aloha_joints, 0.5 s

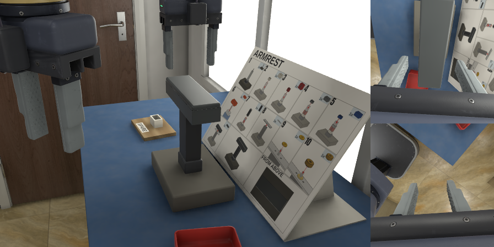R joints -7 -5 -7 109 -21 77 144, 335 -291 305, 0 0 -100, 66 -75 0, 46. L joints -21 55 14 44 -29 92 -57, 584 6 290, 0 0 -100, 100 1 0, 76. Torso joints 573. Base. Camera 368 -645 467, 27 87 -42, 95 -30 0
[-0.373, 0.960, 0.251, 0.770, -0.507, 1.612, -1.001, 0.69, -0.127, -0.088, -0.117, 1.902, -0.369, 1.346, 2.517, 0.42, 0.573, 0.000, 0.000, 0.000]

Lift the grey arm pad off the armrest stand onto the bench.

[-0.353, 0.962, 0.248, 0.840, -0.508, 1.542, -0.988, 0.69, -0.127, -0.088, -0.116, 1.902, -0.369, 1.346, 2.516, 0.42, 0.573, 0.000, 0.000, 0.000]
